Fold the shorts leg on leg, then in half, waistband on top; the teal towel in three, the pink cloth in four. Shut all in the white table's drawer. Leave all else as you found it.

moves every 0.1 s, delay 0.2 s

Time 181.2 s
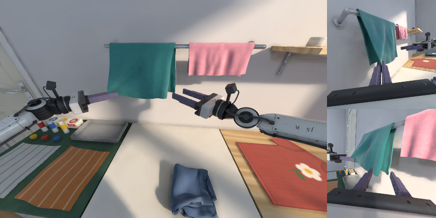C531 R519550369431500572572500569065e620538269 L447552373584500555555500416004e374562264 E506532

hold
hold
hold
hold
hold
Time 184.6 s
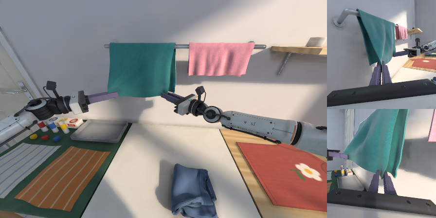C531 R502558385430500572572500570015e602546284 L447552373584500555555500416004e374562264 E506532

hold
hold
hold
hold
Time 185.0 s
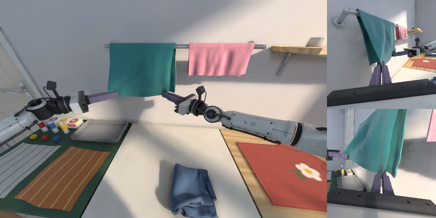C531 R502558385430500572572500570006e602547284 L447552373584500555555500416004e374562264 E506532

hold
hold
hold
hold
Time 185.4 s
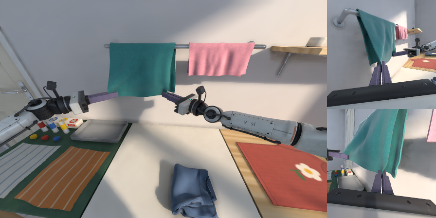C531 R502558385430500572572500570004e602547284 L447552373584500555555500416004e374562264 E506532

hold
R502499493496499502500 L501500498496501498500
R504498485493498505500 L502499496492502497500
R504497481492498506500 L502499494491503496500
R503496481492498506500 L502499493491503496500
R503495482492497505500 L502498492491502496500
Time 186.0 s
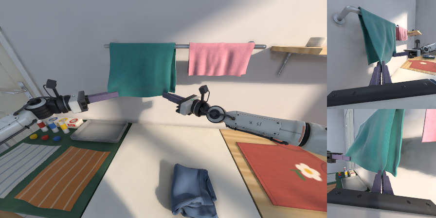C531 R503557381429501570570508571004e604545282 L448552372585502553553492416004e374561264 E506532

R503495481492497505500 L503498491491503496500
R503494481492497506500 L502498491491503496500
R501494481492497506500 L501497491491502496500
R501494481493497506500 L501497490491503496500
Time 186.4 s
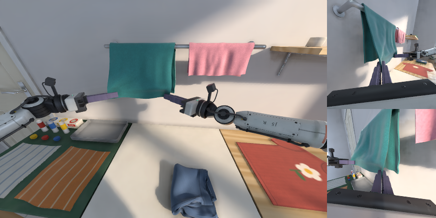C531 R505555373426504567566523571004e610542279 L449551369587503549548477415004e373559263 E506532

R501493480493497506500 L501497489491503496500
R500493480492497506500 L500497489491503496500
R500493480492497506500 L500496488491503496500
R499493480492497505500 L499496488491503496500
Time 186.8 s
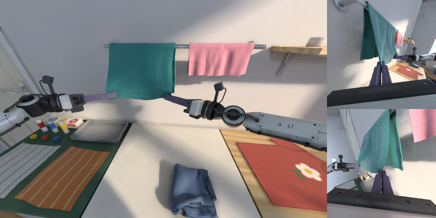C531 R505552364423504564560537571004e614541274 L450550364589504545543463418004e371557262 E506532

R499492480492497505500 L499496488491503497500
R499491479490497505500 L499495487490503497500
R498492479488497505500 L499494486488503497500
R498490478488497505500 L498492484487503498500
